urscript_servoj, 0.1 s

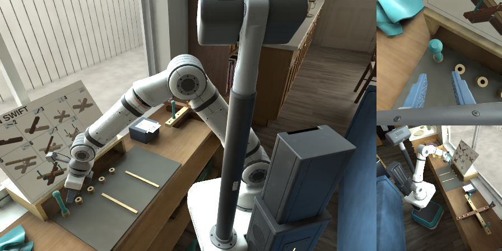R joints -81 29 101 -1 25 1, 160 622 120, 7 42 -91, 99 -16 1, 38. Torso joints 380. Base. Camera -459 363 773, 80 -20 -57, -25 -97 -1
servoj([-1.4132, 0.5100, 1.7601, -0.0167, 0.4328, 0.0158])
rq_move(167)
set_torso([0.380])
set_base([0.000, 0.000, 0.0000])

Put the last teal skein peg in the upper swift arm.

servoj([-1.4133, 0.5383, 1.7351, -0.0167, 0.4304, 0.0159])
set_base([0.000, 0.000, 0.0004])
